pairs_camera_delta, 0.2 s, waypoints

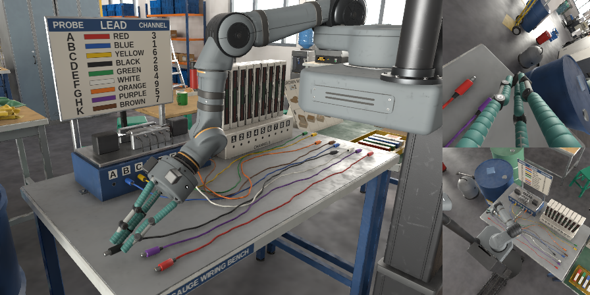R -208 195 719, -60 73 -32, -43 -63 -65, 18. Base. Camera 480, 0 -94 -33

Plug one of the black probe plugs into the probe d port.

position x=-20 y=-55 z=+66 rotation rx=-0.1 ry=+16.6 rz=+5.7 grip=-18 | base forward=-1 left=+0 turn_left=+0.0
